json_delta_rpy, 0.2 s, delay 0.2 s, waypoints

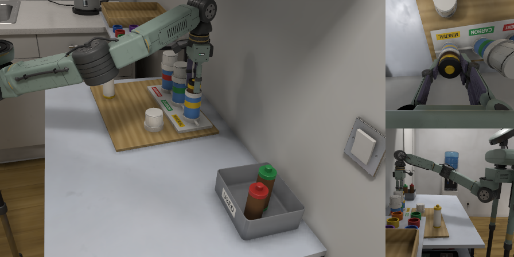R 822 -81 160, 0 0 -100, 6 100 0, 42. Base. Camera 424 -1065 652, 32 78 -53, 94 -33 8

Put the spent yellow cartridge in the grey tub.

{"arm": {"position": {"x": 0.0, "y": 0.0, "z": 60.0}, "rotation": {"roll": -0.2, "pitch": -0.4, "yaw": 0.1}, "grip": 0.27}, "base": {"forward": 0.0, "left": -0.6, "turn_left": 0.0}}
